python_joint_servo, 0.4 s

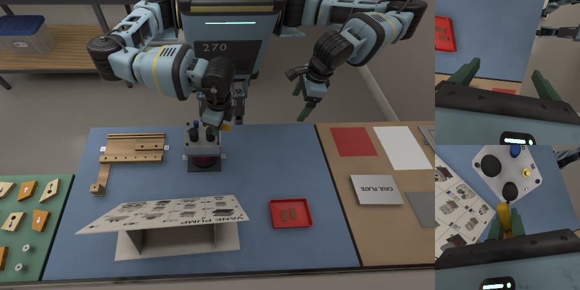R joints 115 21 -88 93 97 -94 8, 479 -62 1078, 1 0 -100, -90 43 -1, 15. L joints 129 53 -99 119 -73 87 149, 401 215 1096, -1 -8 -100, -99 11 0, 104. Torso joints 474. Base. Camera 880 -94 1643, -52 5 -85, 6 100 2
right.servo_j([2.006, 0.371, -1.528, 1.629, 1.684, -1.648, 0.139])
right.gripper.move(0.015)
left.servo_j([2.245, 0.926, -1.728, 2.083, -1.269, 1.512, 2.604])
left.gripper.move(0.104)
torso.move(0.474)
base.move(0.000, 0.000, 0.000)

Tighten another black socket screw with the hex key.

right.servo_j([2.018, 0.369, -1.549, 1.633, 1.700, -1.632, 0.874])
right.gripper.move(0.000)
left.servo_j([2.247, 0.926, -1.726, 2.083, -1.268, 1.513, 2.605])
